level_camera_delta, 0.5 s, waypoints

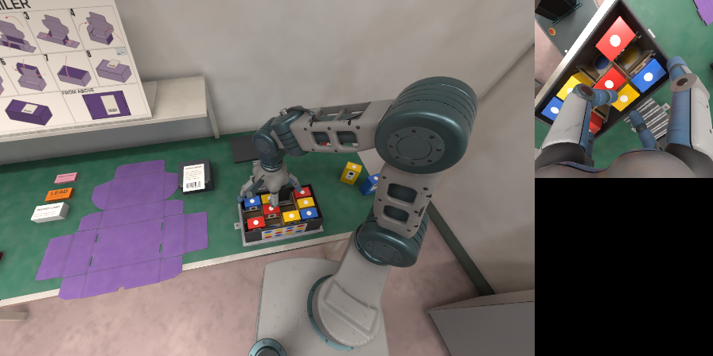R 10 620 358, -1 100 1, -19 -1 98, 34, tips 0 -27 156, 98 0 155, 0 27 157, -98 0 156. Base. Head 6 56. Camera 742, 0 83 56, 100 0 0

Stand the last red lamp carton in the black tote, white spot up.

R572490586500496499522t500489501i523500485m500511500r474500483 B500500500
